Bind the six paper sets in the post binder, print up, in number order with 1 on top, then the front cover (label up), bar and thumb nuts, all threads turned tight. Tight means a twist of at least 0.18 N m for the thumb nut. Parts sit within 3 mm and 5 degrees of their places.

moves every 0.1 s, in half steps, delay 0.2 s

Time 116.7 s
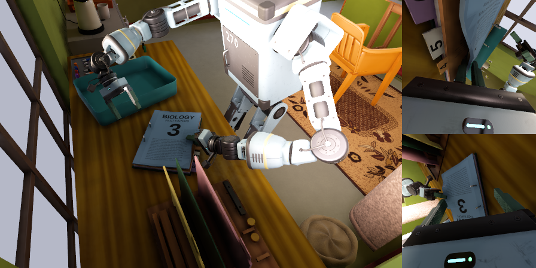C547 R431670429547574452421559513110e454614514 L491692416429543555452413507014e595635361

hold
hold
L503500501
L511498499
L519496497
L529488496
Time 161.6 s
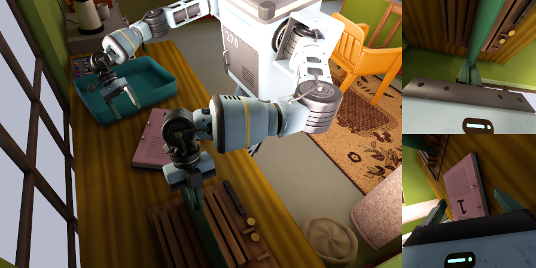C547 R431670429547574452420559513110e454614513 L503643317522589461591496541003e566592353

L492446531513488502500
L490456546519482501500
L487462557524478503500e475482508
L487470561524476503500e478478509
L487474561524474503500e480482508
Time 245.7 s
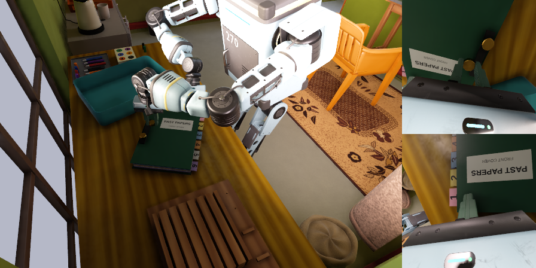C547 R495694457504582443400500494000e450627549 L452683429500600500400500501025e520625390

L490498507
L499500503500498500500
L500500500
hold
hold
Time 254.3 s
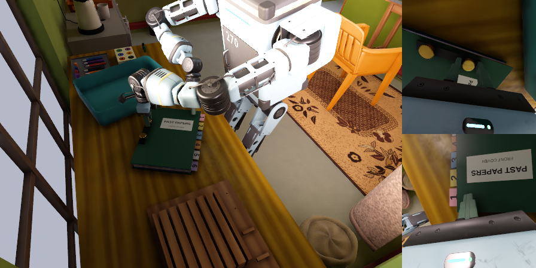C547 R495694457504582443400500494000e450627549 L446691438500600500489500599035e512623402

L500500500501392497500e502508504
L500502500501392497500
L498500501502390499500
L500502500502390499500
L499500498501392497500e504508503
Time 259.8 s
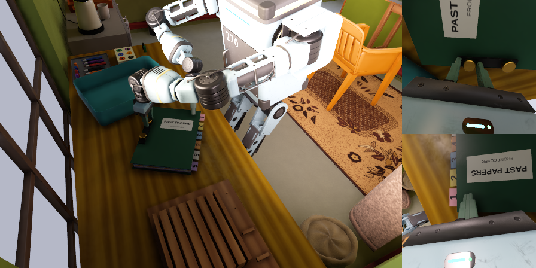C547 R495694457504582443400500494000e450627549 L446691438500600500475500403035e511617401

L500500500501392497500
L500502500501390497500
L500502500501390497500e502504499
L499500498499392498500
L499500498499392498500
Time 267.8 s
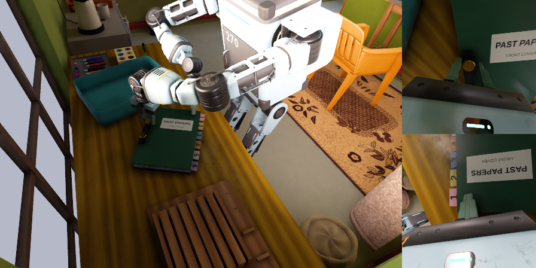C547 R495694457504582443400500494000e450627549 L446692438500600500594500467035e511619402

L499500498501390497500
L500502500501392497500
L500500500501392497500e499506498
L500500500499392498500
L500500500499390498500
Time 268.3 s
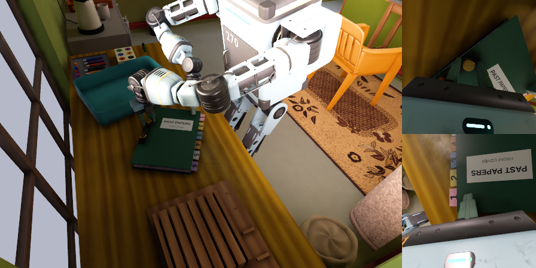C547 R495694457504582443400500494000e450626549 L446692438500600500578500563035e512621402

L498498501502390499500
L499500498502392499500e503506501
L500502500501392497500
L500500500501390497500
L500502500501390497500e503510501
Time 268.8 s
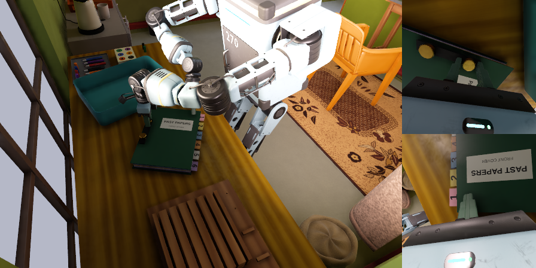C547 R495694457503582443400500494000e450627549 L446691438500600500488500599035e513623402

L500500500502392499500
L500500500500392500500
L500500500499392498500e504510503
L498500501501392497500
L500500500502390499500
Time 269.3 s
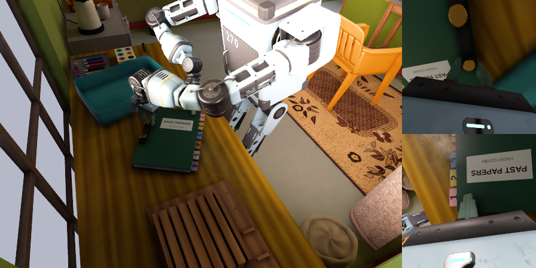C547 R495694457503582443400500494000e450627549 L446691438499600500409500541035e513626402

L499500498502390499500e504510503
L499500498501392497500
L500500500501416497500
L501502502500458500500
hold
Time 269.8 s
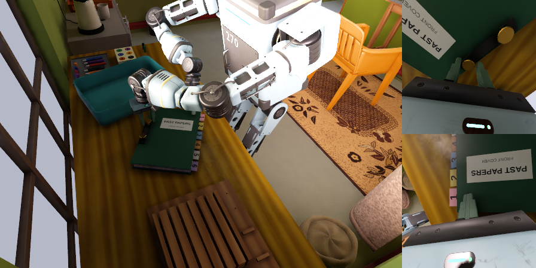C547 R495694457503582443400500494000e450626549 L446691438500600500416500446035e514629403

hold
L500502500500500500465
hold
hold
hold
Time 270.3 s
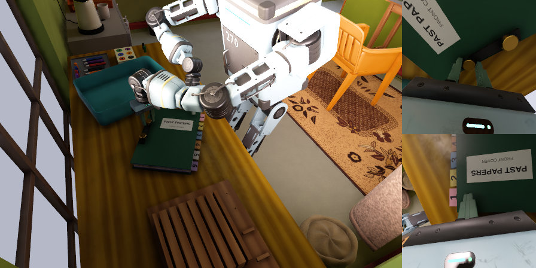C547 R495694457503582443400500494000e450627549 L446691438499600500422499437026e515630404

L499500498500526500500
L500500500500568500500
L500500500498598501500e495484494
L500500500499608503500
L500500500499608503500
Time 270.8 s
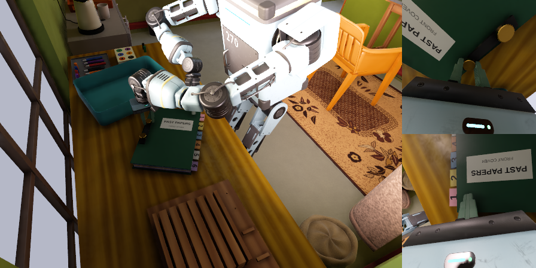C547 R495694457503582443400500494000e450627549 L446691438500600500406500466025e514630403

L500500500499608503500e497486495
L500500500500610504500
L498500501500610504500
L498500501500608504500
L498500501500608504500e498486492
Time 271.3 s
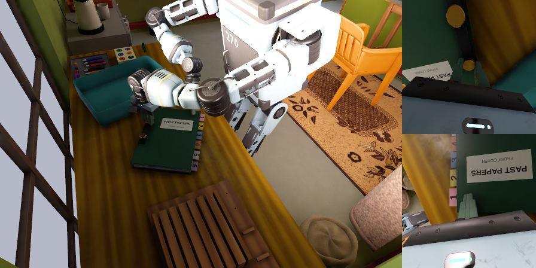C547 R495694457504582443400500494000e450627549 L446691438501600500416501554025e513626403

L498500501502610504500
L498500501502610504500
L498502501502608504500
L498502501501608502500e498488496
L498502501501610502500
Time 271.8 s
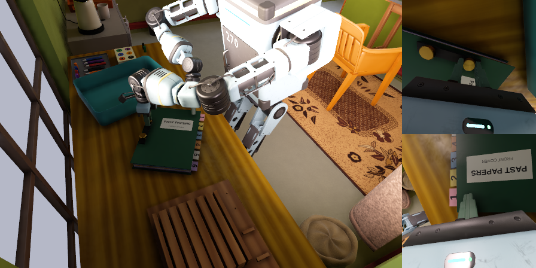C547 R495694457503582443400500494000e450627549 L446691438500600499511501599025e512623402

L498502501501610502500
L498502501501608502500
L498502501499608503500e499490498
L499502503500610504500
L499502503500610504500
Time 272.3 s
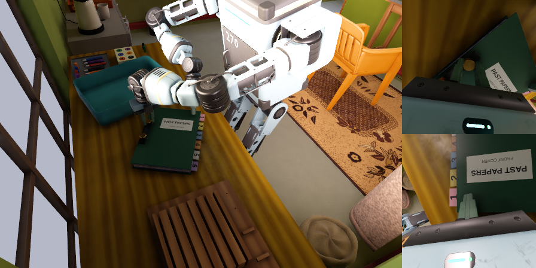C547 R495694457503582443400500495000e450627549 L446691438501600500590500543025e512621402

L499502503500610504500
L499502503500608504500e500492496
L499502503502608504500
L501502502502610504500
L501502502502610504500
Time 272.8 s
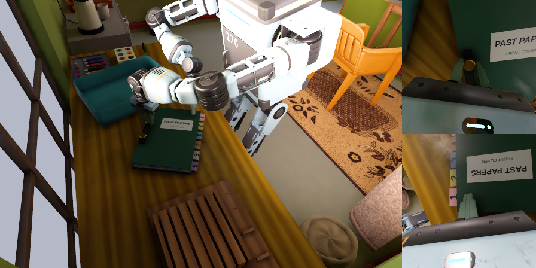C547 R495694457504582443400500494000e450627549 L446691438501600499584499446025e511619402

L501502502502610504500e500492496
L501502502502610504500
L501502502503608501500
L501502502503584501500
L501502502503542501500
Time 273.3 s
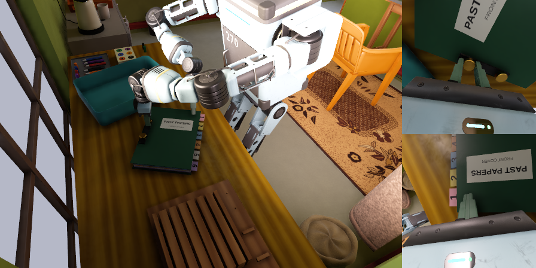C547 R495694457504582443400500494000e450626549 L446692438500600499508499400025e510617402

hold
hold
L501502502502500499510
hold
hold
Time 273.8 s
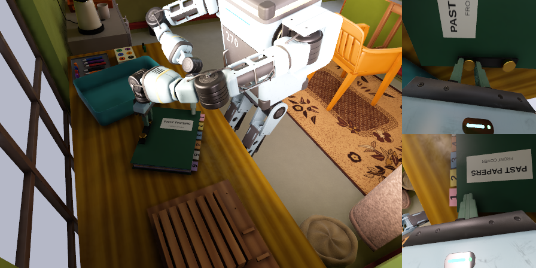C547 R495694457503582443400500494000e450626549 L446692438500600499470499405027e511617402

hold
L499500498500492500500
L499500498500454500500
L499500498500414500500e501498497
L500500500502394499500
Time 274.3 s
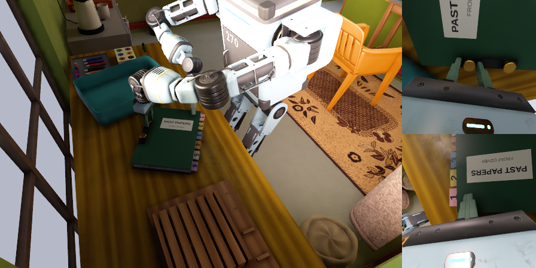C547 R495694457503582443400500494000e450626549 L446692438500600500476500403035e511617402

L500500500501392497500
L500502500501392497500
L500502500501392497500e500502500
L500500500501390497500
L500500500499390498500
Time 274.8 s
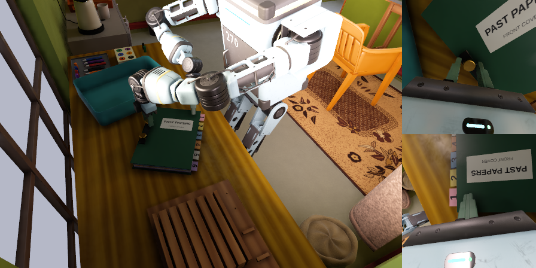C547 R495694457503582443400500494000e450627549 L446692438500600500566500425035e511619402

L500500500499392498500
L500500500502392499500e502504499
L499500498502392499500
L499500498501392497500
L500502500501390497500
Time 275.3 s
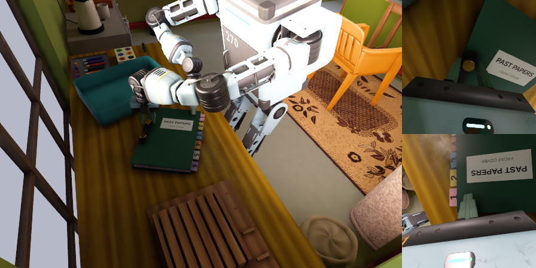C547 R495694457503582443400500494000e450627549 L446692438499600500598500517035e511620401

L499502503501390497500e500504500
L500500500499392498500
L500500500499392498500
L500500500502392499500
L499500498502392499500e503506501
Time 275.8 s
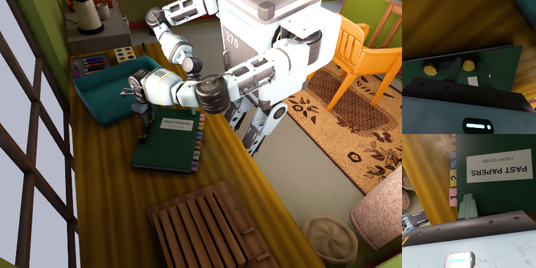C547 R495694457504582443400500494000e450627549 L446692438500600500537501593035e512622402

L499500498501390497500
L498500501501390497500
L501502502501392497500
L500500500502392499500e503508501
L499500498500392500500
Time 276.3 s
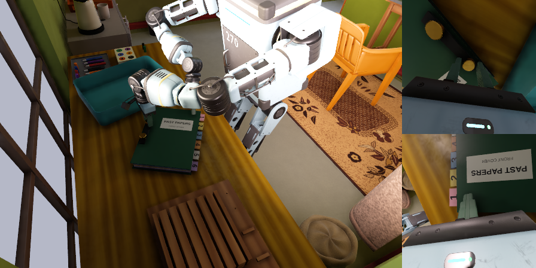C547 R495694457504582443400500494000e450627549 L446692438500600500441500580035e513625402

L499500498499392498500
L501502502501392497500
L500502500502390499500e503510501
L499500498502390499500
L499500498502398499500
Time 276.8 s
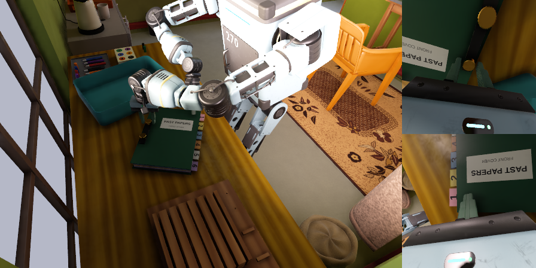C547 R495694457504582443400500494000e450626549 L446692438500600500400500492035e514628403

L500500500499436498500
hold
L498500501500498500500
L500502500500500500464
hold
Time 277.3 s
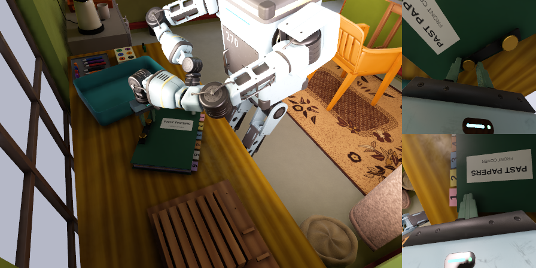C547 R495694457503582443400500494000e450626549 L446692438500600500422500438035e514630404

L500500500
hold
L498500501501508502500
L500500500501546502500
L500500500499588503500e495486494
